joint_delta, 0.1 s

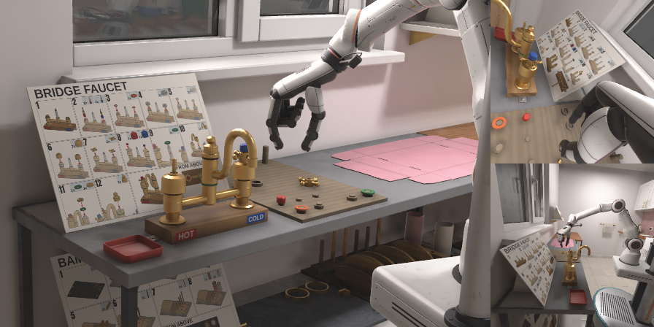R joints 4 26 88 23 68 -106, 682 94 129, 0 0 -100, 45 89 0, 22, tips 21 37 176, 22 97 178, 9 62 104, -14 57 93, -30 54 82. Torso joints 407. Base. Camera -927 921 559, 88 -39 -26, -39 -92 4

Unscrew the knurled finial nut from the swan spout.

R464454521487503549501t500500500i500499500m500500502r500500500l501501502 B500500500
